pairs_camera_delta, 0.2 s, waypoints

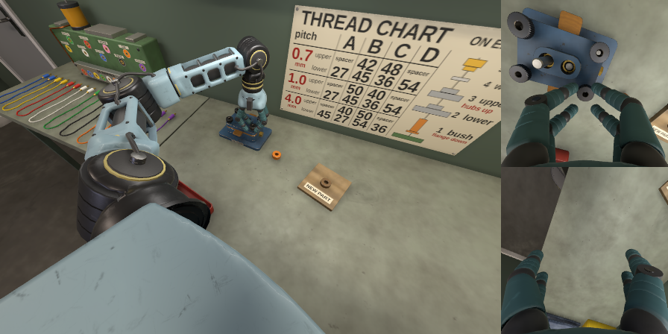R 407 177 173, -1 61 79, -4 -79 61, 112, tips 19 -66 131, 19 66 131, -19 66 131, -19 -66 131. L 6 -144 640, 0 61 79, 98 16 -13, 17, tips 19 17 131, 19 -16 131, -19 -17 131, -19 18 131. Base. Head 47 52. Camera 515, 0 -61 -79

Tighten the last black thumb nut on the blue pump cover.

R: position x=+0 y=+0 z=+0 index index_x=+0 index_y=+0 index_z=+0 middle middle_x=+0 middle_y=+0 middle_z=+0 ring ring_x=+0 ring_y=+0 ring_z=+0 | L: position x=+1 y=-6 z=+2 rotation rx=-0.1 ry=-14.6 rz=-19.0 grip=-1 thumb thumb_x=+0 thumb_y=-2 thumb_z=-1 index index_x=+0 index_y=+0 index_z=+0 middle middle_x=+0 middle_y=+2 middle_z=-1 ring ring_x=+0 ring_y=-2 ring_z=-1 | base forward=+0 left=+0 turn_left=+0.0
